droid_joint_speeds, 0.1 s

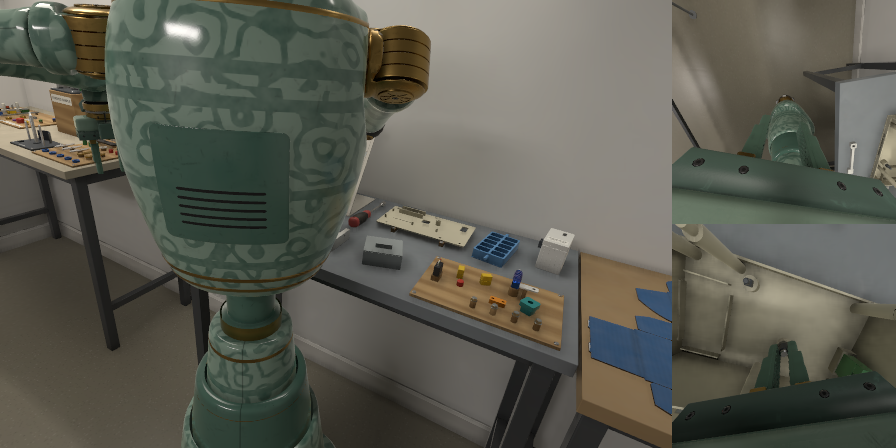R joints 67 2 -88 63 100 -94 -87, 460 21 895, -8 5 -100, 7 100 4, 12. L joints 99 98 -113 138 104 -94 108, 254 387 1023, 0 0 -100, 61 -79 0, 38. Torso joints 427. Base. Camera -655 -142 1332, 91 -3 -42, 1 -100 7

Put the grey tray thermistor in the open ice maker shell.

[0.00, 0.01, 0.01, -0.02, 0.00, 0.01, -0.03, 1.00, 0.00, 0.00, 0.00, 0.00, 0.00, 0.00, 0.00, 0.65, 0.000, 0.000, 0.000, 0.00]
